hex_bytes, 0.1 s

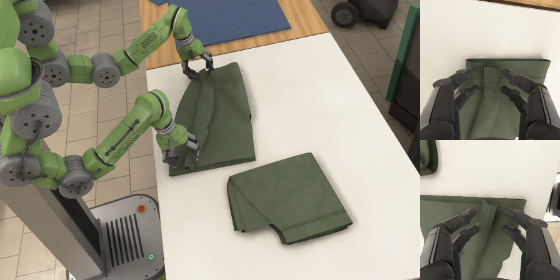R -212 1025 828, 19 98 3, -97 20 -16, 45, tips 19 -31 147, 18 30 147, -18 30 147, -18 -30 147. L -167 1023 1244, 20 98 3, 97 -20 16, 42, tips 18 29 147, 18 -29 147, -18 -29 147, -18 29 147. Base. Camera 1064, -10 75 65, 99 13 0

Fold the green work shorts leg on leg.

7E57CF8007998048069A08007EA8008008178008008158008007E98007E38077FD86380E802A068008158008007ED8008007EE800800812800800800800
